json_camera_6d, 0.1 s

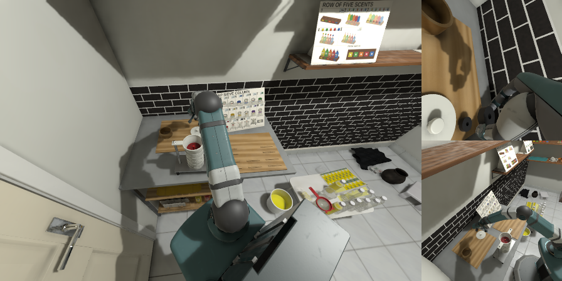R -108 -166 1049, 29 41 86, -65 -58 49, 14, tips 15 27 124, 15 67 125, 6 45 63. Base. Head -39 49. Camera 1598, 0 -66 -75
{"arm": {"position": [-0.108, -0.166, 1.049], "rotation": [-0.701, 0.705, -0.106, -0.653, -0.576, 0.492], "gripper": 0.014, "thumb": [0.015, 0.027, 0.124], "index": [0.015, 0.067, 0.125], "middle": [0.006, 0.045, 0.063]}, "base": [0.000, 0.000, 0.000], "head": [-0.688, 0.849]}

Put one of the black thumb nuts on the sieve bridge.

{"arm": {"position": [-0.119, -0.148, 0.998], "rotation": [-0.679, 0.723, -0.128, -0.680, -0.554, 0.481], "gripper": 0.000, "thumb": [0.016, 0.037, 0.122], "index": [0.016, 0.057, 0.123], "middle": [0.006, 0.045, 0.063]}, "base": [0.000, 0.000, 0.000], "head": [-0.687, 0.849]}
